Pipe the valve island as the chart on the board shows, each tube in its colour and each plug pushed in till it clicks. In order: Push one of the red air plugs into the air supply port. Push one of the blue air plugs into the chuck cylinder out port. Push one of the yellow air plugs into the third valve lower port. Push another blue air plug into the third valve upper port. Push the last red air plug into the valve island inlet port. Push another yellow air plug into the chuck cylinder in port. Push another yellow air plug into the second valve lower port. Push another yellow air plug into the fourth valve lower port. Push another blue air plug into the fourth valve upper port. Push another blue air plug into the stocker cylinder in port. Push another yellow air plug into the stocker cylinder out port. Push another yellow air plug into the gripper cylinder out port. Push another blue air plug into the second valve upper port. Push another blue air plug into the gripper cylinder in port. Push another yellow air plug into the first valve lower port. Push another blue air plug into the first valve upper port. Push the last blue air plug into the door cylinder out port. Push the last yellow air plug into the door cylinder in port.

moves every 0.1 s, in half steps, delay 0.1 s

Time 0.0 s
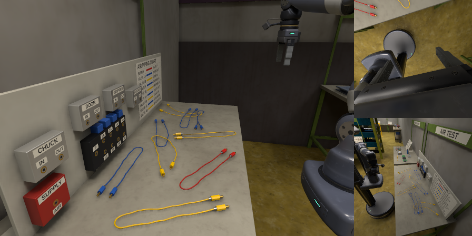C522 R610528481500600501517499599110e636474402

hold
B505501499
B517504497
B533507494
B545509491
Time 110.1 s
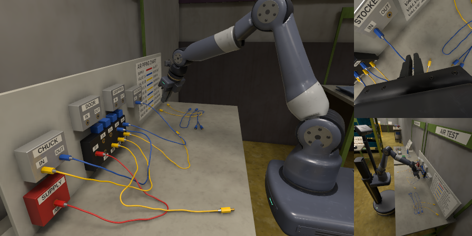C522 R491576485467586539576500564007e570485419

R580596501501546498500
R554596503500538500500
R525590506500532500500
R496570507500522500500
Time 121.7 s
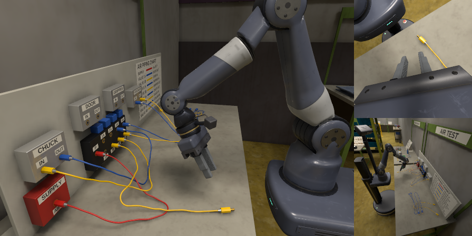C522 R529595375548586485471500404030e560486390

R538538435500454500500
R522538465500474500500
R508524488
R503508497497498501500
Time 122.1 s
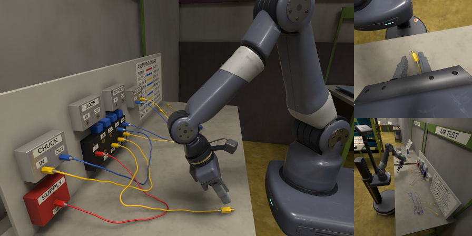C522 R534602365550586498495500400030e558488381

hold
hold
hold
hold
R501500504
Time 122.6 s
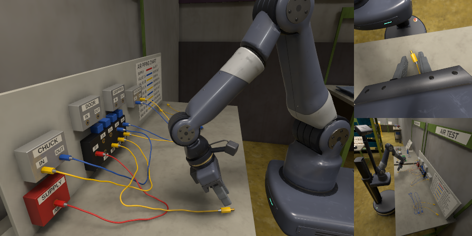C522 R534602365550587497495499400030e558488381

hold
hold
hold
R501516503
R501530503500498500500
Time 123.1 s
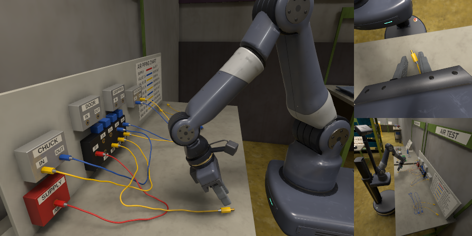C522 R534603365550587497495499400030e557489381

R501536503
R501534503
R501532503
R502524501
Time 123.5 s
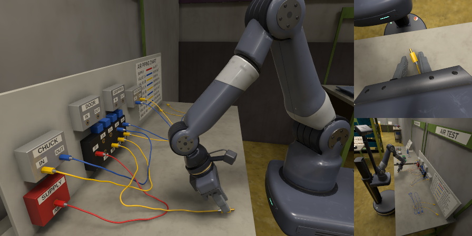C522 R534611365550586497496499400030e552493380

R504512501
hold
hold
R499500502500500500470
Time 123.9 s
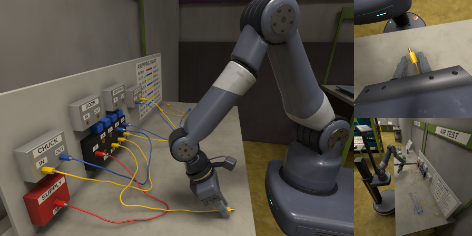C522 R534613365550586497496499400030e551493379

hold
hold
R502498501
hold
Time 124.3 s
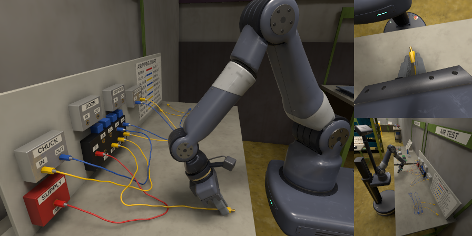C522 R534613365550586498496499400013e551494379

hold
R502496501
R502476501
R502454501
R501446503
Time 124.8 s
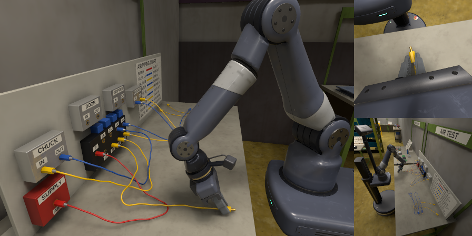C522 R534608365550586497496499400013e554491380

R501454503
R500472500
R500490500
hold
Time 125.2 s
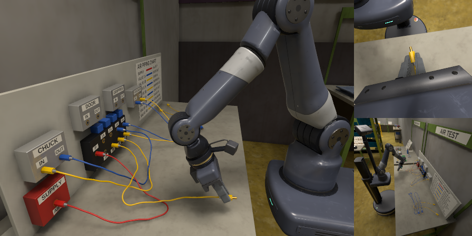C522 R534602365550586498496499400013e558488381

hold
R488490517500518500500
R471480537500540500500
R454470556499562502500
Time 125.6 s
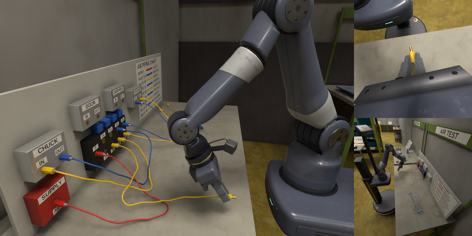C522 R532601368550586493487500401013e558488385

R445464566500576500500
R439458575500582500500
R437458576502584501500
R438460572502584501500
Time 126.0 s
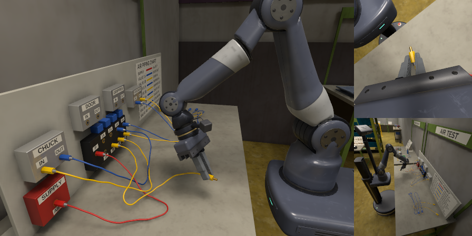C522 R518592384535587464429499429013e560486399

R438460572500584500500
R439460575500582500500
R437460576500584500500
R438458574502586501500
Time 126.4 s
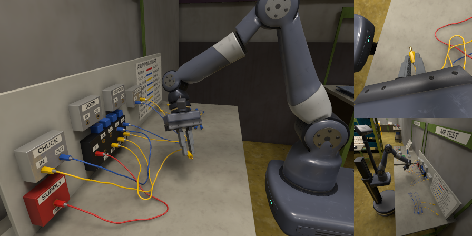C522 R506584398511586451403499476013e565484408

R438458574502586501500
R438460574500584500500
R438460574500582500500
R437460576502586501500
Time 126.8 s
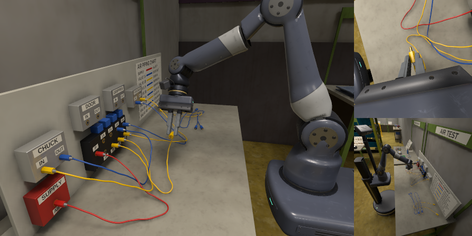C522 R492575414480586454408500539013e570482411

R440460573502586501500
R438460574500586500500
R438458574500584500500
R438460574503584499500
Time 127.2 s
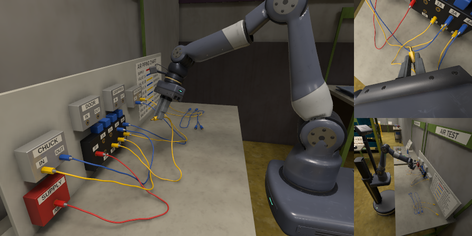C522 R477565432455587478457500590013e572482411

R439462570503582499500
R434472567502576501500
R429484561502564501500
R436502542500542500500
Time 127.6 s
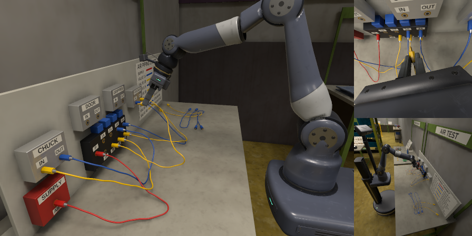C522 R465559445450587503506500600013e565485411

R453514522500520500500
R474512508
hold
hold
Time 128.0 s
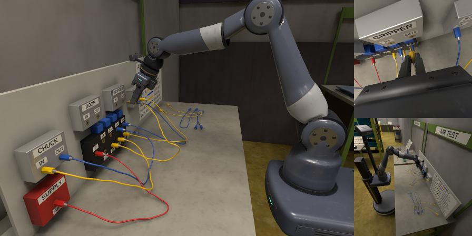C522 R456561450451587510520500598013e559489413

hold
hold
hold
hold
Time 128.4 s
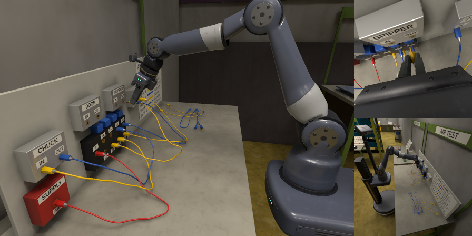C522 R456561450451587510520500598013e560488413

R504498499
hold
R503498499
hold
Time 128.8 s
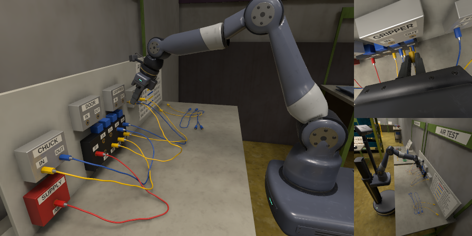C522 R456561450451587510520500598013e560488413

hold
R495498509
R489498520
R487498521
R487498515
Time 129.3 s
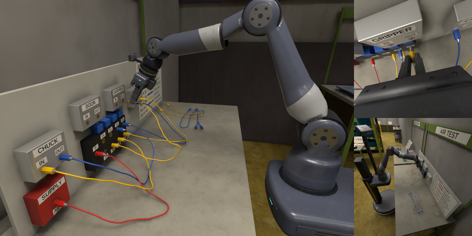C522 R454561453451587510520500598013e557490415

R487498508
R488498504
R486498504
R486498504
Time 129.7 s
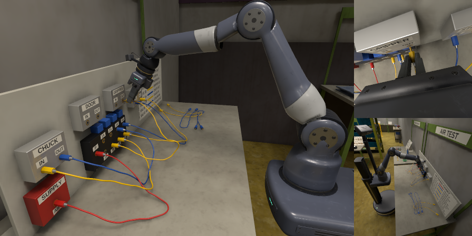C522 R451561454451587510520500598013e555492416

hold
hold
hold
R493500502
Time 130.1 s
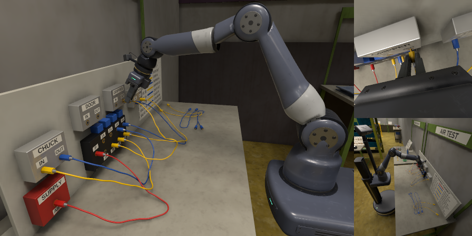C522 R450561454451587510520500598013e554493416

R487500502
R484500503
R482500504
R484500503
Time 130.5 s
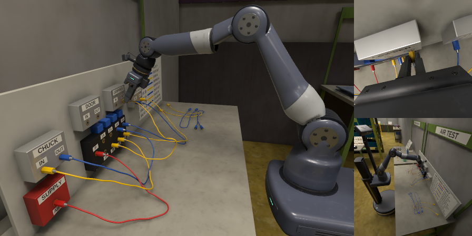C522 R448561455452587510520500598013e552495417

hold
R497500501
R504500499
R507500498
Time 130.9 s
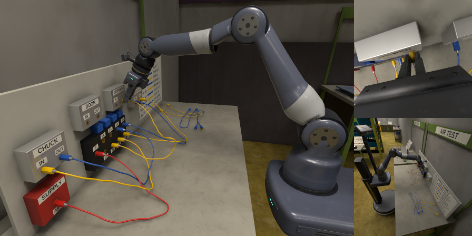C522 R448561455451587510520500598013e552494416

hold
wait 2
R503500499501500498514
R500498500
R500498500
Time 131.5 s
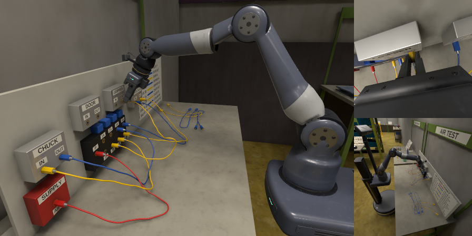C522 R448561454451587511520499598024e552494416

R504494501500500500506
R514480502500502500500
R527468507500506500500
R551484525500518500500
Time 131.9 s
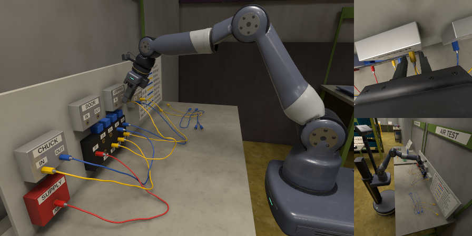C522 R449558455452587511521499598030e555492416

R572510549500532500500
R580532562500540500500
R580542564500540500500
R580548569500542500500
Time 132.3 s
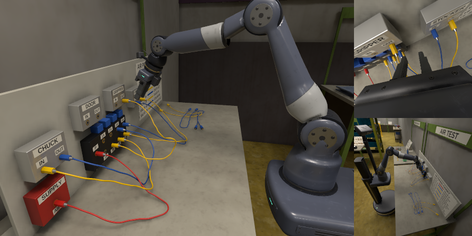C522 R464562465455587522543499590030e563487416

R580548569500542500500
R579548566500542500500
R578548564501540498500
R578548564501540498500
